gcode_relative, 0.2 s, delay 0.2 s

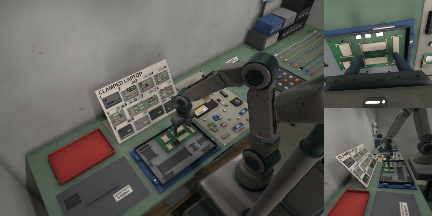R 418 125 61, 0 0 -100, 2 -100 0, 80. Base. Camera -131 597 986, 58 -37 -73, -56 -83 -2

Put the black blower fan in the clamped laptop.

G91 G1 X0.4 Y-35.9 Z2.6 A0.0 B-0.1 C-7.6 S66.9
